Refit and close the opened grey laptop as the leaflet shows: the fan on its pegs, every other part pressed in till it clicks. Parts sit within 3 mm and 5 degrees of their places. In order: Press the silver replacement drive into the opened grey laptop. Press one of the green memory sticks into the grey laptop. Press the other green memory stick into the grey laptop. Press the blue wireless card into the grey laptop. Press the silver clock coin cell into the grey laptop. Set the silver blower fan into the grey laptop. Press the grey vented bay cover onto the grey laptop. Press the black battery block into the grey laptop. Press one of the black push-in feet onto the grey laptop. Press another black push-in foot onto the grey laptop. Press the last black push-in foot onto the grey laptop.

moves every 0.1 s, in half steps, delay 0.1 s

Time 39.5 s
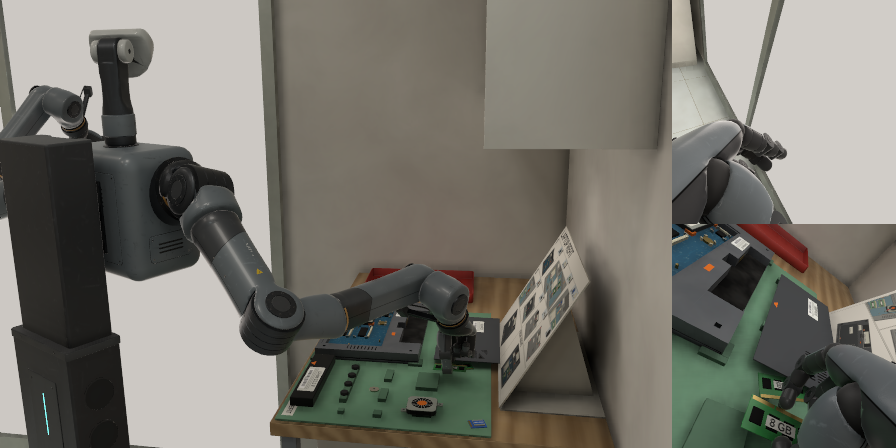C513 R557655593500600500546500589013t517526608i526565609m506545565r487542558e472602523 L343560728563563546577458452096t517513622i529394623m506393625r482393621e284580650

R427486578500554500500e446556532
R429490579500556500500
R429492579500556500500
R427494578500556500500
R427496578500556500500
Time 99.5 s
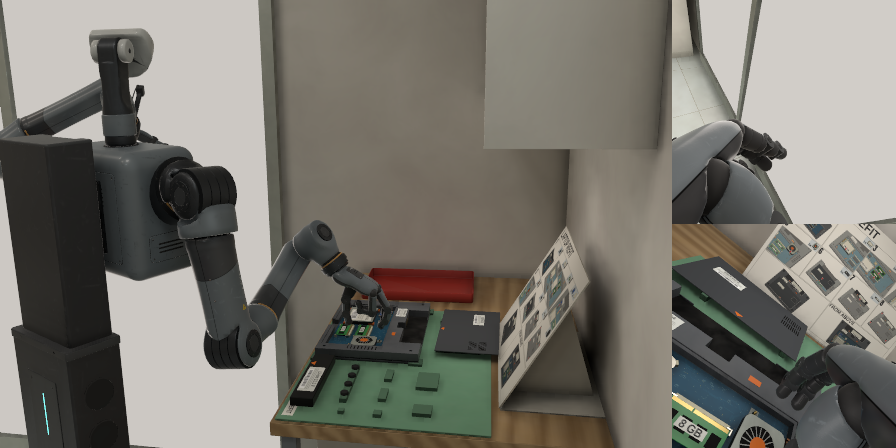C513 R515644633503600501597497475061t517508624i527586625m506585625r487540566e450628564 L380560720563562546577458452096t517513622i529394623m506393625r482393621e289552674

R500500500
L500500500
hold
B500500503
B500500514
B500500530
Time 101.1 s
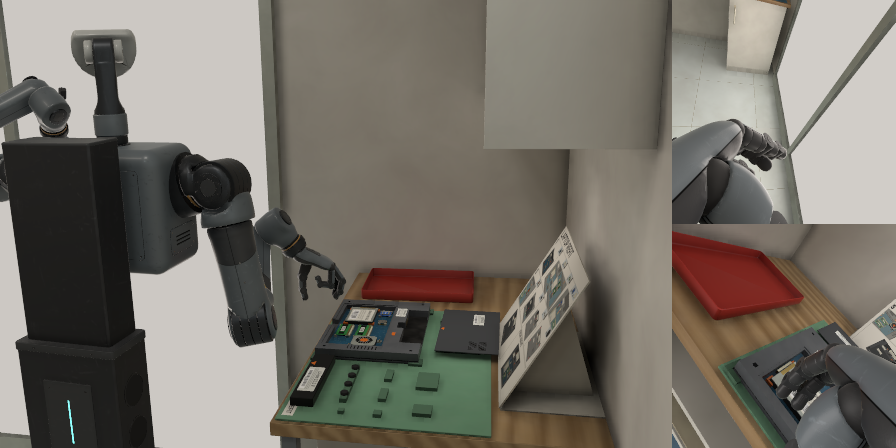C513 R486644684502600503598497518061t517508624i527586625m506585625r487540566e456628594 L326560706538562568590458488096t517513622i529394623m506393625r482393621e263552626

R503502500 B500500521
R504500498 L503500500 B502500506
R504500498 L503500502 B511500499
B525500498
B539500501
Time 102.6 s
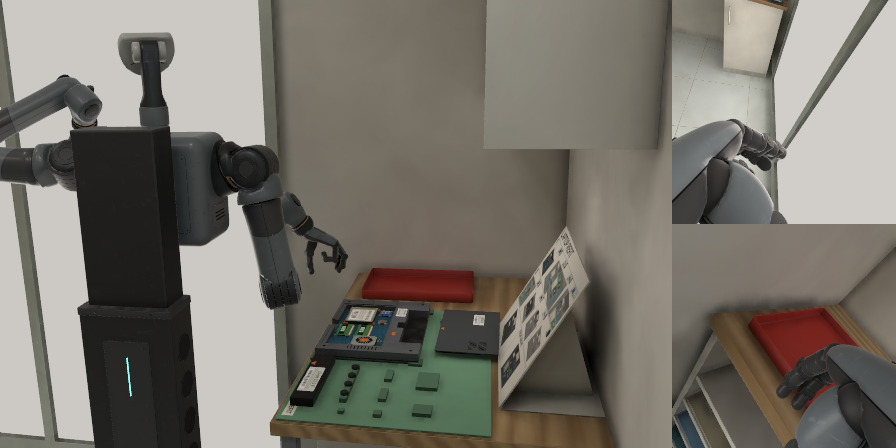C513 R489644740502600502597498525061t517508624i527586625m506585625r487540566e465628647 L328560752533563571591458495096t517513622i529394623m506393625r482393621e271551667

B499500484
B499500475
R503502502 B500500468
B500500461
L503500500 B500500455
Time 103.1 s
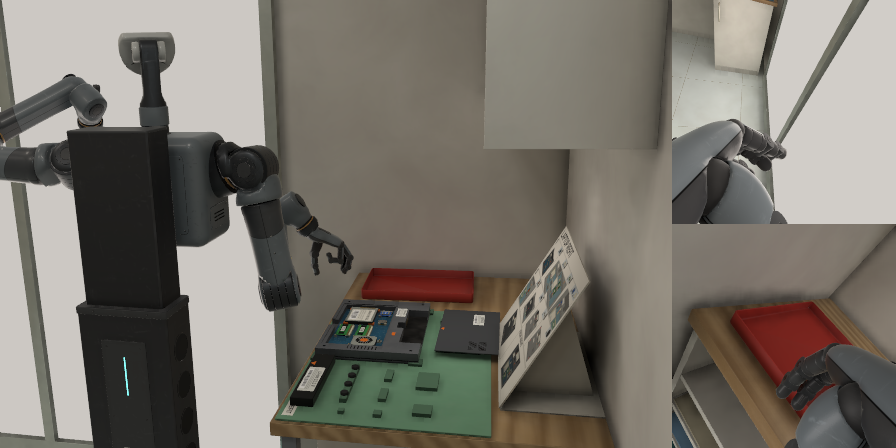C513 R494644734502600503598497520061t517508624i527586625m506585625r487540566e465628643 L334560754537562569590458489096t517513622i529394623m506393625r482393621e272551674

B500500449
R501500498 B500500444
L502500501 B500500439
B500500434
R501500498500502500500 B500500428
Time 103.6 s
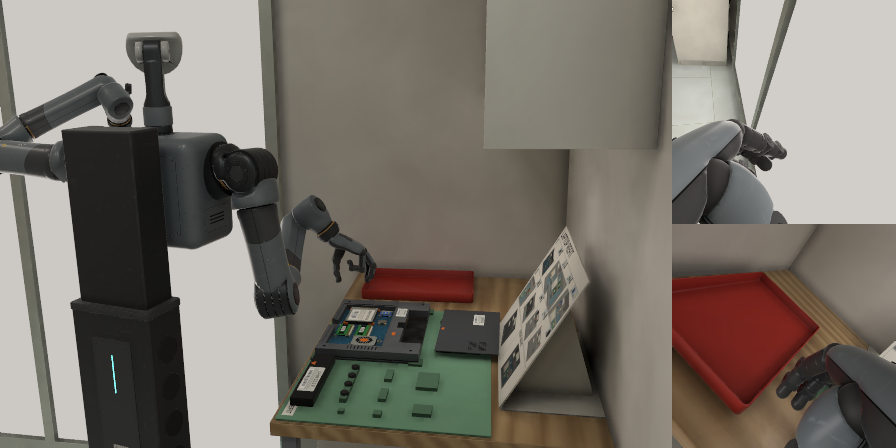C513 R511644713503600502600497500061t517508624i527586625m506585625r487540566e464628629 L358560764550562560586458472096t517513622i529394623m506393625r482393621e281551697

B500500424
B500500421
B499500419
B499500416
L501498498 B500500414
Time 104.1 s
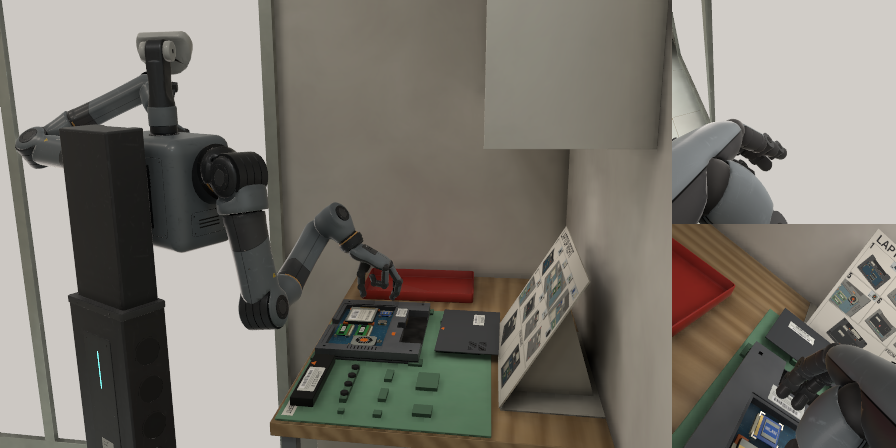C513 R526644677503600501596497472061t517508624i527586625m506585625r487540566e458628610 L394560769565562544575458449096t517513622i529394623m506393625r482393621e301551727

B500500414
B500500414
B500500415
B500500416
B500500419
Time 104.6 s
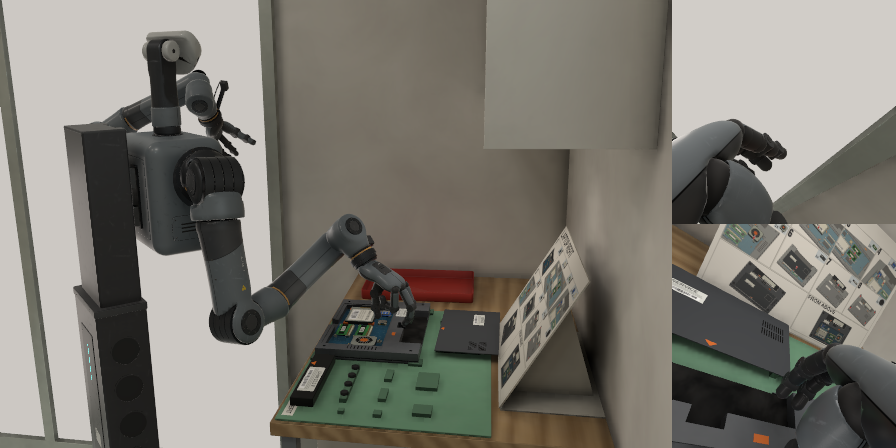C513 R531644634503600500582497443061t517508624i527586625m506585625r487540566e445628592 L434560763575562522555458428096t517513622i529394623m506393625r482393621e333551752

B500500422
B500500427
B500500431
L499500502 B499500435
B499500440
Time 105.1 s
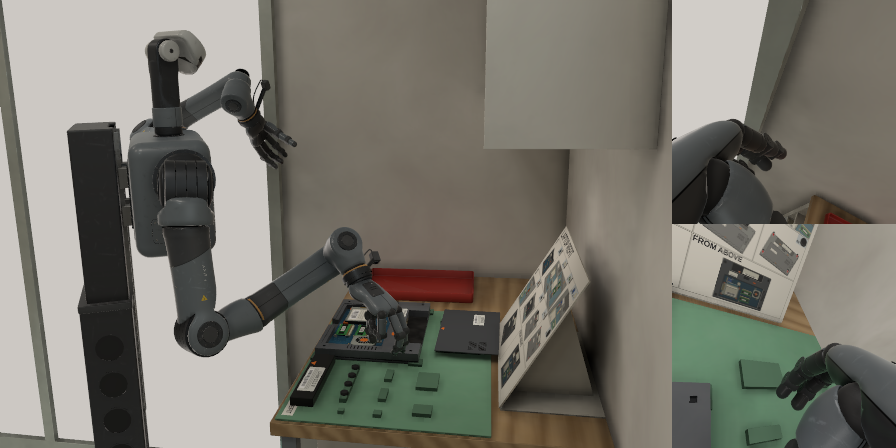C513 R524644597503600499563498422061t517508624i527586625m506585625r487540566e430628580 L467560747578562500533458416096t517513622i529394623m506393625r482393621e367551765

L497500500 B500500447
B500500454
R502500501 B500500461
R500500503 L499500502 B500500467
B500500475
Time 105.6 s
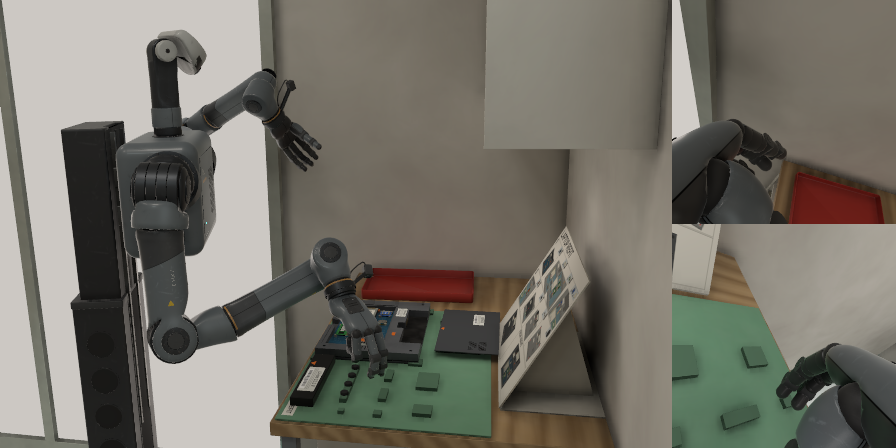C513 R513644574503600499548498412061t517508624i527586625m506585625r487540566e417628574 L484560733577562486518458411096t517513622i529394623m506393625r482393621e390551768

B500500482
R500500503500498500500 L497500500 B500500490
L499500502
hold
hold
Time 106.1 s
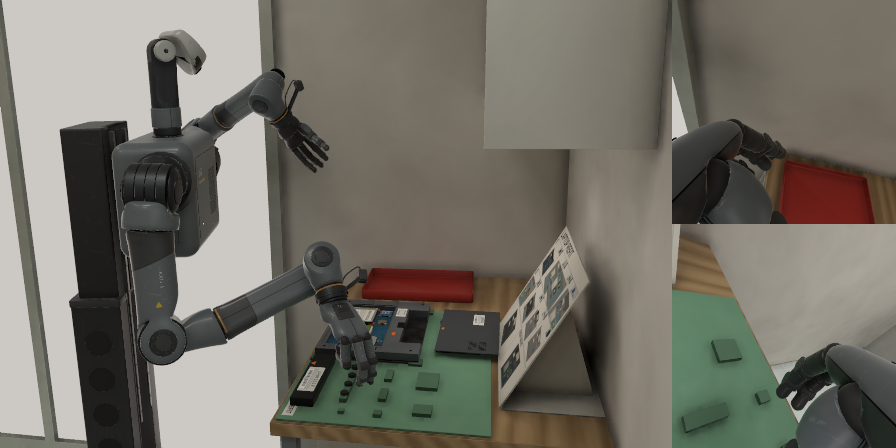C513 R508644566503600499542498409061t517508624i527586625m506585625r487540566e413628573 L490560726576562480511458410096t517513622i529394623m506393625r482393621e398551768

hold
R500494500 L507492490486502499500
R500490500 L514484481471502499500t500498501i500502501m500503500r500503500
R500486500 L523478472455504497500t500496501i500504501m500505500r500505500
R502486501t500497500i500503500m500503500 L529474467444504496500m500505500r500505500
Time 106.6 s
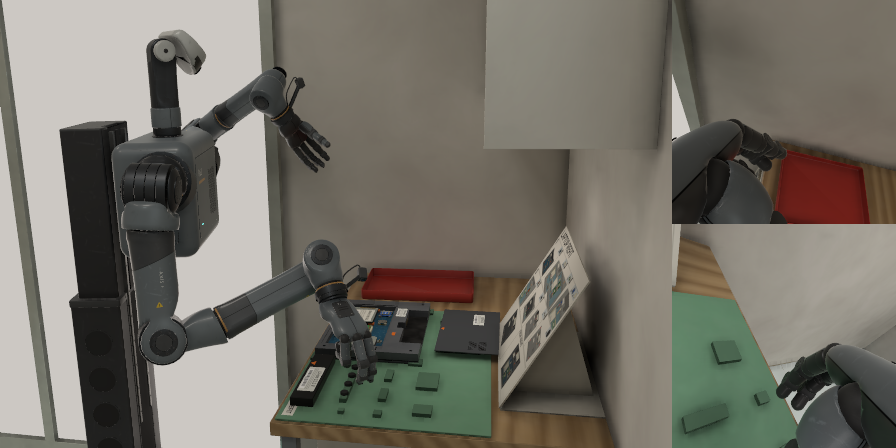C513 R508643567503600499542497409061t517508624i527586625m506585625r487540566e414628573 L492558724576560473510449415096t517512622i529394624m506394625r482394621e398551768

R506484505500498500500t500491500i501508500m500509500 L533472462434502496500t500496501i499505500m500505500r500505500
R513486510500496497500t500489500i501511500m500512500 L537470460428502494500t500496501i500504500m500501500r500505500
R518488513499494494500 L540470463425502494500t500485503i500507502m500503501e500516500
R521490515499492494500 L540472470425500497500t500497500i500502500m500502500e497514500
R524492518499490492500 L539474477425496497500t500490501i500507501m500504500
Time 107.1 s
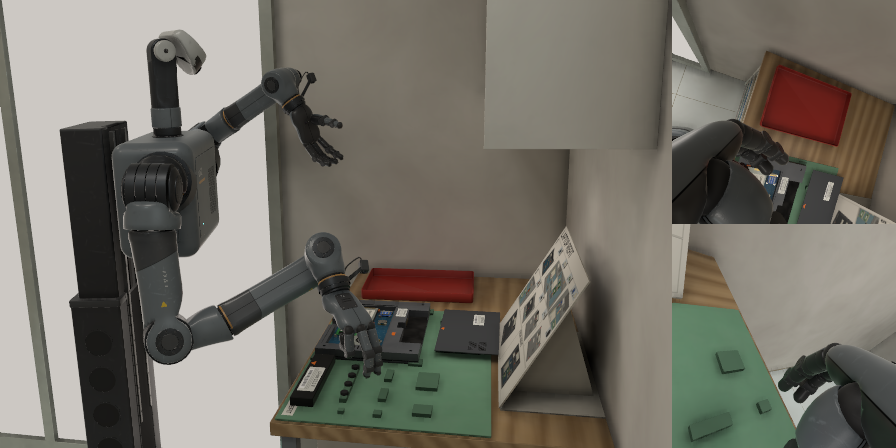C513 R510639568504600498544497410080t517498624i528595625m506595625r487540566e417628574 L500551714577534446506412453089t517506624i528402625m506399625r483402621e400554769

R527494520498488489500 L541474481425496497500t500479501i499513501m500507500
R528494523498488486500 L544476488426496500500t500504499i500497499m500501500
R529494524496488485500 L545478496424494501500
R532496524497486483500 L550478507425492504500
R532498524497486483500 L552478514425492507500e516528499
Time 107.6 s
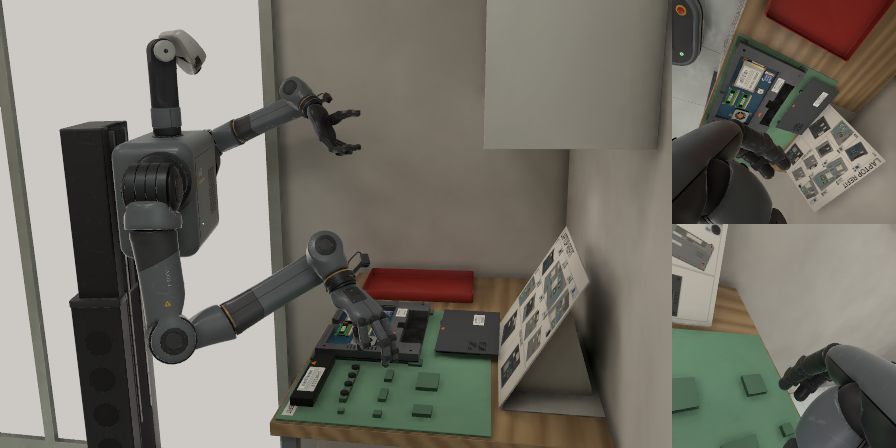C513 R519637574515599497553489416085t516496624i528597625m506598625r487540566e418628573 L513542709579489440506404526076t517498625i528406625m506404625r483403621e402560769

R531498525497488483500 L557480520427492508500m500499500
R531500525499488484500 L561480525427492511500
R531500525499486484500e506504489 L566484529428492516500
R532500524499488484500e507502488 L571490532429490519500
R532500521500488487500 L575500533430490520500
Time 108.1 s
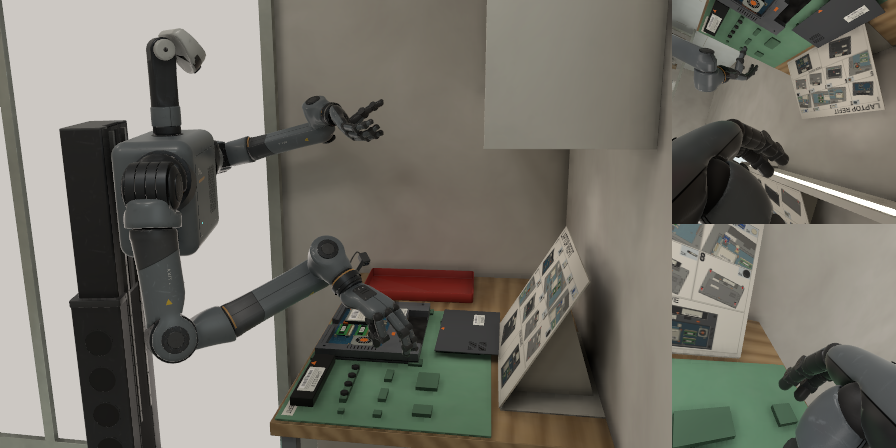C513 R528636581530595498561479423085t516496624i528597625m506598625r487540566e419627571 L529535715586464463511443581085t517504624i528403624m506403625r483403621e410568768

R532500524498488489500 L578508533429490522500
R532502524497486490500 L582522531431490526500
R534502525498486493500 L587534527433492530500
R534502525498488496500 L590546519436492532500
R534502525498488499500 L589556511439492535500
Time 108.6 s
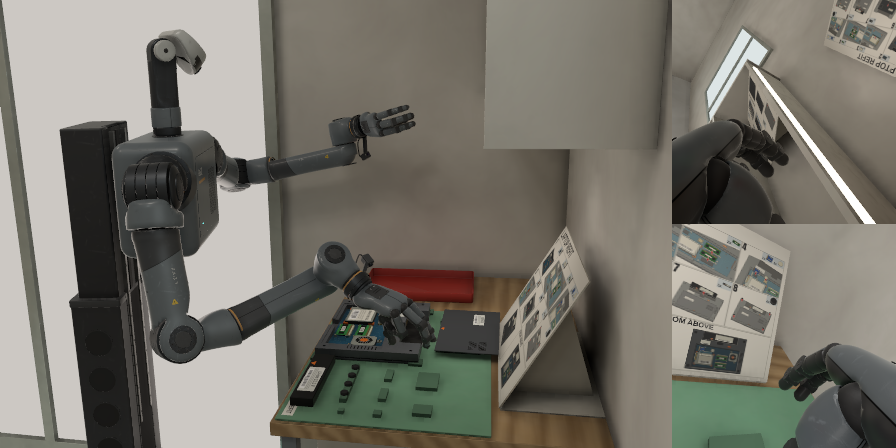C513 R537637588539592500567472431085t516496624i528597625m506598625r487540566e422627570 L550538725596472493509505599085t517504624i528403624m506402625r483403621e425581764

R532504524498488503500 L585566503444492536500
R532502524498488506500 L580570497447492538500
R535502523498488506500 L576574489451492539500
R535504523497488508500 L571576481454494538500
R534504525496488512500 L567580473456494539500
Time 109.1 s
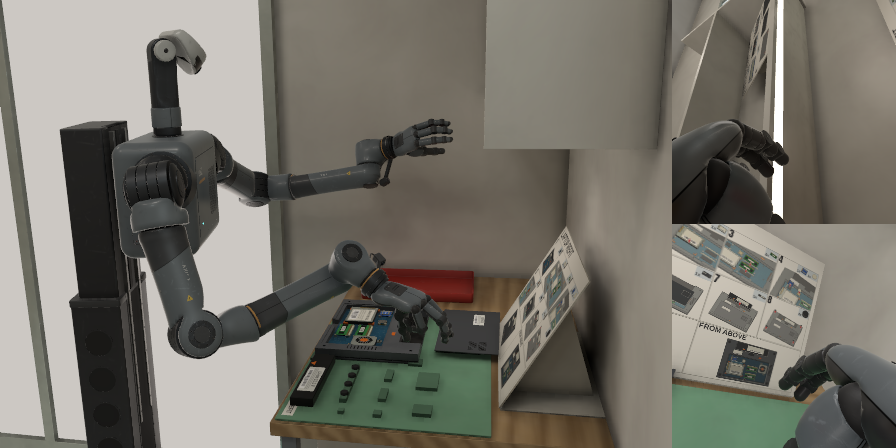C513 R545637594536593502574472439085t516496624i528597625m506598625r487540566e431625571 L571555727600502506494551586085t517504624i528403624m506402625r483403621e440590756

R534504525498486513500e548486506 L563580465459492542500
R535506523498486516500e550482507 L558580458462492544500
R535506523498488516500e549480511 L551580451466492547500
R535506523498488516500 L544582448470492547500
R534508525495488516500 L536584445473492547500
